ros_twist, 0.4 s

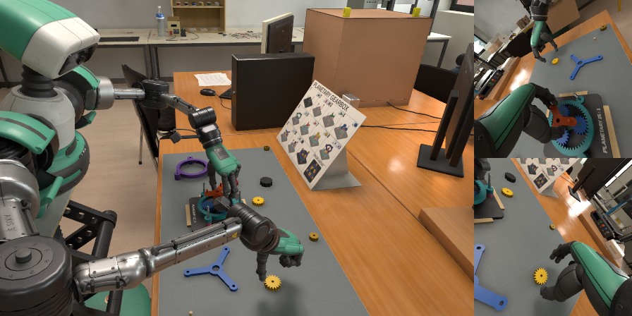R 586 -281 801, 0 0 -100, 86 50 0, 60, tips 15 9 125, 23 84 126, 6 84 126, -10 40 66, -22 39 59. L 498 -12 827, 0 -1 -100, -50 86 -1, 42, tips 14 -14 124, 24 -72 126, 6 -71 125, -10 -42 56, -22 -42 51. Base. Camera 401 -784 1377, 16 86 -49, 98 -17 2

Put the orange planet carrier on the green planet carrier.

right_twist: {linear: {x: 0.000, y: 0.000, z: 0.000}, angular: {x: 0.00, y: 0.00, z: 0.00}}
right_gripper: {position: 0.060}
right_thumb: {thumb_x: 0.000, thumb_y: -0.004, thumb_z: -0.003}
right_index: {index_x: 0.000, index_y: 0.000, index_z: 0.000}
right_middle: {middle_x: 0.000, middle_y: 0.006, middle_z: 0.000}
right_ring: {ring_x: 0.000, ring_y: 0.000, ring_z: 0.000}
right_little: {little_x: 0.000, little_y: 0.000, little_z: 0.000}
left_twist: {linear: {x: 0.000, y: 0.000, z: -0.074}, angular: {x: 0.00, y: 0.00, z: 0.00}}
left_gripper: {position: 0.027}
left_thumb: {thumb_x: 0.000, thumb_y: 0.000, thumb_z: 0.000}
left_index: {index_x: 0.000, index_y: 0.000, index_z: 0.000}
left_middle: {middle_x: 0.000, middle_y: 0.000, middle_z: 0.000}
left_ring: {ring_x: 0.000, ring_y: 0.000, ring_z: 0.000}
left_little: {little_x: 0.000, little_y: 0.000, little_z: 0.000}
cmd_vel: {linear: {x: 0.000, y: 0.000}, angular: {z: 0.000}}
